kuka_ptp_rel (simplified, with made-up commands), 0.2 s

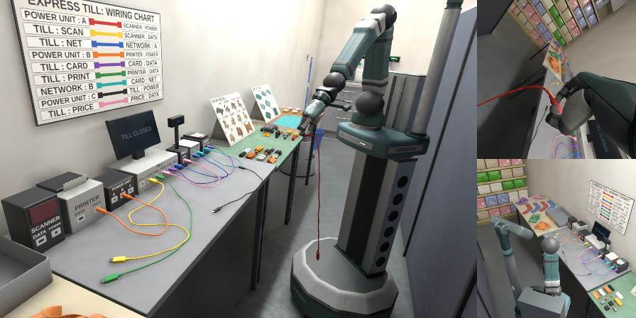R joints -21 2 136 -8 -16, 495 170 1059, 28 -7 -96, 82 54 20, 0, tips 20 34 106, 19 55 108, 7 45 62. Torso joints 655. Base. Camera 1057 1011 1343, -34 -87 -36, -94 34 5

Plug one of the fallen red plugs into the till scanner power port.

GRIP(0.0)
SET_torso({t1 18.4})
